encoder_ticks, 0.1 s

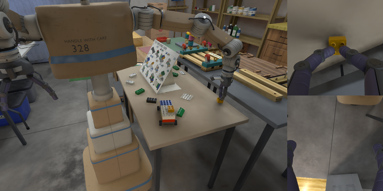R joints -42 144 58 126 -67 29 85, 319 -258 307, 0 0 -100, 0 100 0, 126, tips 0 -74 146, 0 74 147. L joints 77 71 -115 52 -56 18 47, 287 665 48, 0 0 -100, -86 51 0, 6, tips 0 15 146, 0 -8 147. Torso joints 533. Base. Camera 876 -67 604, -78 30 -54, 38 93 -3
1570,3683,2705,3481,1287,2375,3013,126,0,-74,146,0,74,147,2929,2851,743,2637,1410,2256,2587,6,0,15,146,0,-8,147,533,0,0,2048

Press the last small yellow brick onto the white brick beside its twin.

1570,3681,2705,3482,1286,2374,3012,126,0,-74,146,0,74,147,2996,2920,775,2819,1346,2150,2602,0,0,-2,138,0,15,134,533,0,0,2048
